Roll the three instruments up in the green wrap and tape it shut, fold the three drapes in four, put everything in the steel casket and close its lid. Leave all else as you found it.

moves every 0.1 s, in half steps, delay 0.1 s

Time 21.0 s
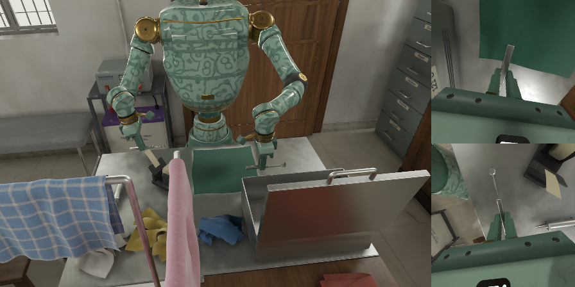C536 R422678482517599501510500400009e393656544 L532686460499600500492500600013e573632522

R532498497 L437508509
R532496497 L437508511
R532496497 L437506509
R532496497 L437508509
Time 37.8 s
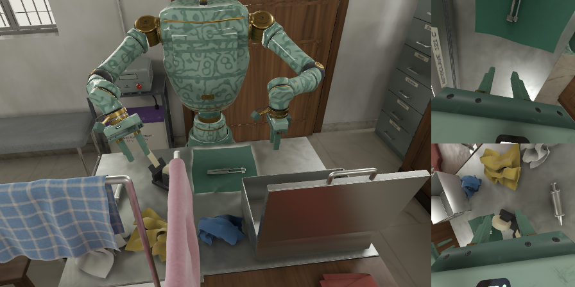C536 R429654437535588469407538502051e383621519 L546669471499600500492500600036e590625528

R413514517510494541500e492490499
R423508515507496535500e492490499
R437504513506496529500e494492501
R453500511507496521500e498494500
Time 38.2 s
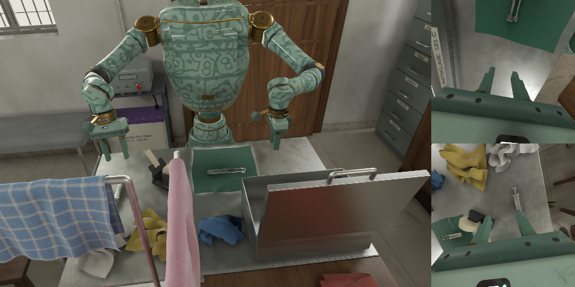C536 R411657440510597476400510499051e381619519 L546669471499600500492500600036e590625528

R467500509504498516500
R480500505
R492500503501500504500
hold
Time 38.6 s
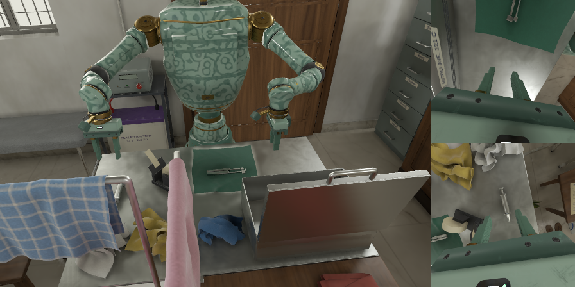C536 R405657442501598479400500498051e380618520 L546669471499600500492500600036e590625528

R502498500
hold
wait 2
R500498502
hold
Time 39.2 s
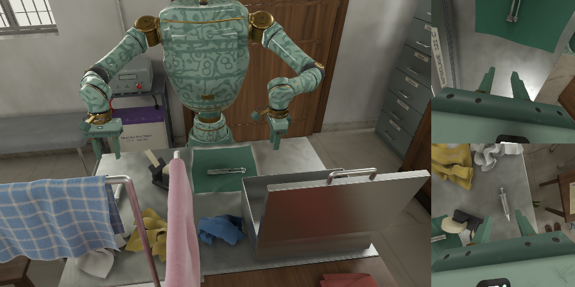C536 R405657442500598479400500497051e380618519 L546669471499600500492500600036e590625528

R500498502
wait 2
R500534500500500500497
R500570498
R500584498502498500500
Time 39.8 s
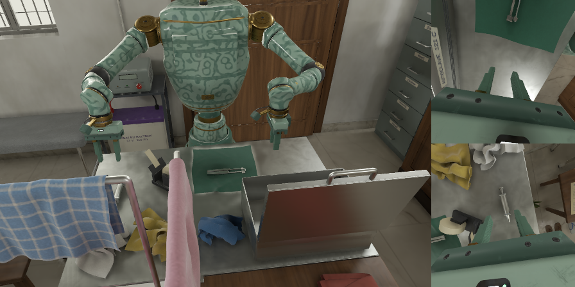C536 R405662442500598479400500497048e380619520 L546669471499600499492500600036e590625528

R499582496
R502582498
R502578498
R500562498
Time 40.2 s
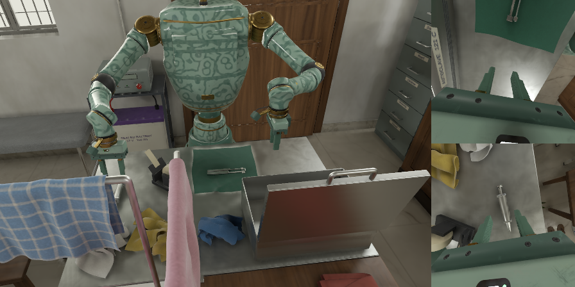C536 R404678441501598480400500497048e384627521 L546669471499600500492500600036e590625528

R500544500
R502532500
R500532500498500500497
R500534498
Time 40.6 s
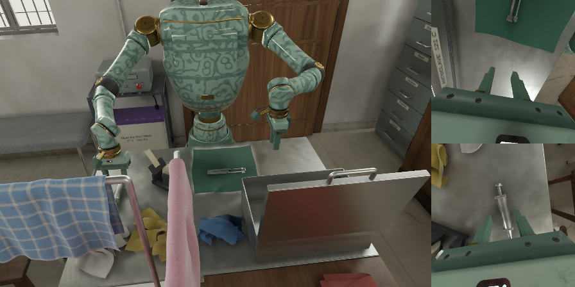C536 R405689441501598480400500497048e387631521 L546669471499600499492500600036e590625528

R500530498
R500518500
hold
hold
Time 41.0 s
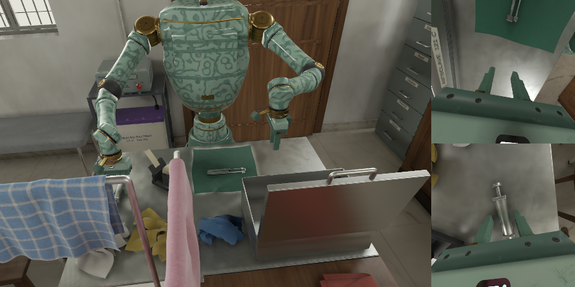C536 R405696440501598479400500497045e389633521 L546669471499600500492500600036e590625528

hold
hold
hold
R500498502500500500488
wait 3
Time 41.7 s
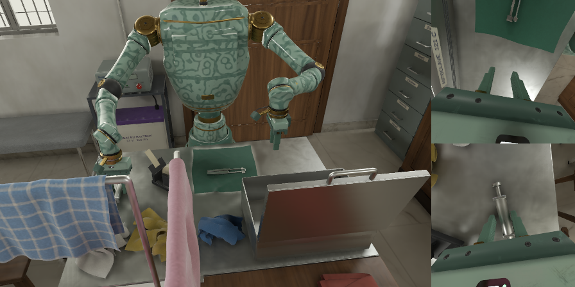C536 R405695440501598479400500497033e389633522 L546669471499600500492500600036e590625528

R500500500500500500487
hold
hold
hold
R500498500500500500490
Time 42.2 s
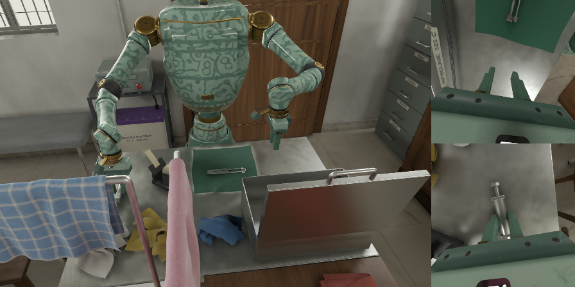C536 R405695440500598479400500497022e389633521 L546669471499600500492500600036e590625528

hold
R500500502500500500490
hold
hold
hold
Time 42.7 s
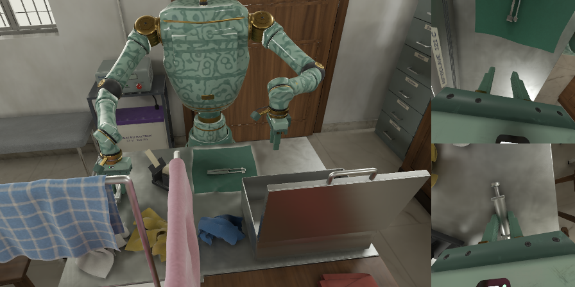C536 R405695440500598479400500497022e389633521 L546669471499600500492500600036e590625528

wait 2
R497466508500494500500
R494436517500488500500
R497444523500478498500
R504472528500470498500
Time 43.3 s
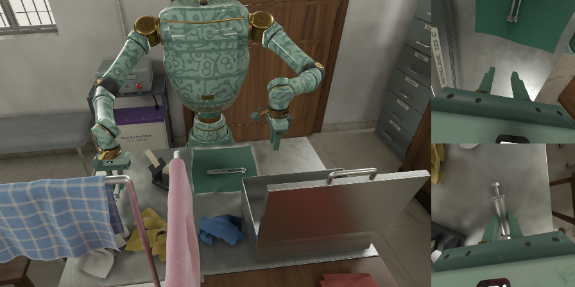C536 R404689442501598479400499492022e385631523 L546669470499600500492500600036e590625528

R506486529500466500500
R506486529500466500500
R505486532502466500500
R505486532502466500500
